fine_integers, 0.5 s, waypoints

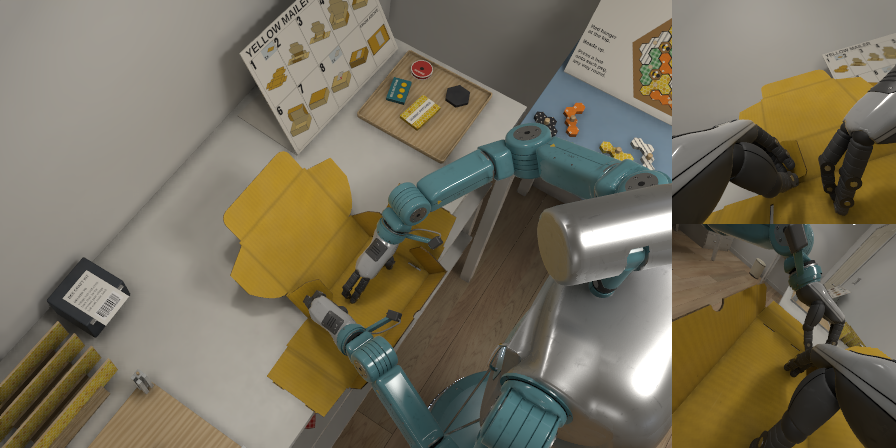R 462 15 815, 0 3 -100, 22 97 3, 96, tips 15 -9 123, 21 106 124, 4 106 125. L 507 122 844, 37 -44 -82, -93 -16 -33, 5, tips 15 -38 124, 21 -58 125, 4 -58 126. Base. Camera 155 631 2365, 26 -39 -88, -82 -57 1
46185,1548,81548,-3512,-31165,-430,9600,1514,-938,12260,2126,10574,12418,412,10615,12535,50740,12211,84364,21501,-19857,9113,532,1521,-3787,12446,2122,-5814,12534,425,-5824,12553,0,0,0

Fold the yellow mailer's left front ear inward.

45851,1012,79724,-3480,-30892,509,8558,1617,-728,12264,2120,10581,12415,413,9923,12736,45303,19143,88480,19575,-19037,8577,312,1460,-3800,12430,2122,-5614,12534,425,-5624,12553,-1,-2,1
